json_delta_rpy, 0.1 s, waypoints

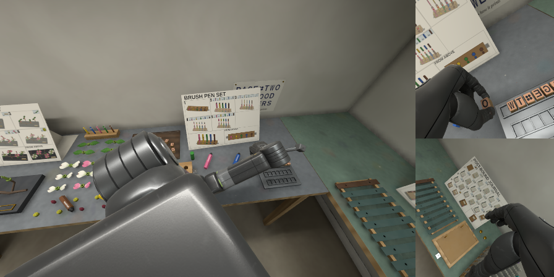R 443 -413 479, 0 0 -100, 100 0 0, 96, tips 15 -12 123, 21 106 124, 4 106 125, -13 107 122, -28 104 102. L 460 249 88, 16 -8 -98, -43 -90 0, 5, tips 15 -32 124, 15 -61 125, 7 -45 63, -10 -42 56, -22 -42 51. Base. Head 57 48. Camera 35 63 671, 36 55 -75, 83 -55 0

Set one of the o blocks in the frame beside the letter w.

{"right": {"position": {"x": -0.3, "y": 0.4, "z": 0.3}, "rotation": {"roll": 0.0, "pitch": 0.1, "yaw": 0.0}}, "left": {"position": {"x": 13.4, "y": -13.8, "z": -24.2}, "rotation": {"roll": -0.3, "pitch": 0.0, "yaw": -0.5}, "grip": 0.00, "thumb": {"thumb_x": 3.7, "thumb_y": -30.2, "thumb_z": -13.5}, "index": {"index_x": 6.6, "index_y": 31.1, "index_z": -15.1}, "middle": {"middle_x": 0.0, "middle_y": 0.0, "middle_z": -0.1}, "ring": {"ring_x": 0.7, "ring_y": 0.6, "ring_z": 0.5}, "little": {"little_x": 0.7, "little_y": 0.7, "little_z": 0.2}}, "base": {"forward": 0.4, "left": -0.6, "turn_left": -0.1}, "head": {"pan": -0.5, "tilt": 0.0}}
